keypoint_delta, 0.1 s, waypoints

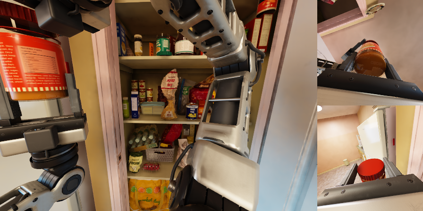R -206 -102 189, -90 7 44, 44 0 90, 73. L -207 -5 190, 0 -100 0, -89 0 -46, 73. Camera 1162, 0 21 98, 100 0 0

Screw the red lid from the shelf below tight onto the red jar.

R502500498504500512497500493 L500496500510501503492501495
